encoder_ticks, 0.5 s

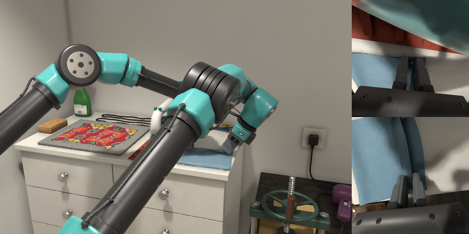R joints -3 53 58 13 76 -101, 753 -185 29, -12 53 -84, 98 21 0, 13. L joints -28 57 69 -20 65 140, 716 -50 21, 0 1 -100, 98 21 0, 13. Camera -234 -588 485, 81 50 -31, 52 -85 -1
2011,2645,2708,2193,2913,894,13,1728,2702,2828,1823,2792,3644,13

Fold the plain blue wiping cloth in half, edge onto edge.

2013,2581,2821,2206,2831,854,13,1706,2653,2933,1779,2720,3705,13
